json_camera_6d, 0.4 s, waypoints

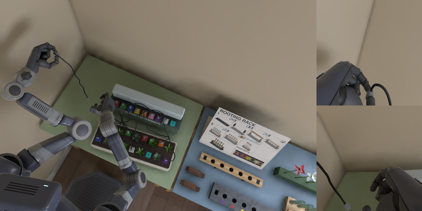R -322 -22 1276, -69 -13 71, 50 -79 34, 17, tips 17 24 106, 17 70 108, 6 44 74, -10 40 66, -22 39 60. L -421 -218 1006, 71 -27 65, 30 95 6, 3, tips 17 -33 108, 18 -56 109, 6 -46 62, -10 -43 55, -22 -42 50. Base. Camera 1477, 8 -35 -93
{"right": {"position": [-0.322, -0.022, 1.276], "rotation": [-0.515, -0.594, -0.618, 0.502, -0.794, 0.344], "gripper": 0.017, "thumb": [0.017, 0.024, 0.106], "index": [0.017, 0.070, 0.108], "middle": [0.006, 0.044, 0.074], "ring": [-0.010, 0.040, 0.066], "little": [-0.022, 0.039, 0.060]}, "left": {"position": [-0.421, -0.218, 1.006], "rotation": [0.633, -0.151, -0.759, 0.304, 0.950, 0.065], "gripper": 0.003, "thumb": [0.017, -0.033, 0.108], "index": [0.018, -0.056, 0.109], "middle": [0.006, -0.046, 0.062], "ring": [-0.010, -0.043, 0.055], "little": [-0.022, -0.042, 0.050]}, "base": [0.000, 0.000, 0.000]}

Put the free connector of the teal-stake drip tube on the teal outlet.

{"right": {"position": [-0.346, -0.018, 1.316], "rotation": [-0.522, -0.592, -0.614, 0.502, -0.795, 0.341], "gripper": 0.017, "thumb": [0.017, 0.024, 0.106], "index": [0.017, 0.070, 0.108], "middle": [0.006, 0.044, 0.074], "ring": [-0.010, 0.040, 0.066], "little": [-0.021, 0.039, 0.060]}, "left": {"position": [-0.422, -0.218, 1.006], "rotation": [0.633, -0.151, -0.759, 0.304, 0.950, 0.065], "gripper": 0.000, "thumb": [0.018, -0.040, 0.103], "index": [0.021, -0.043, 0.101], "middle": [0.006, -0.046, 0.062], "ring": [-0.011, -0.043, 0.055], "little": [-0.022, -0.042, 0.050]}, "base": [0.000, 0.000, 0.000]}
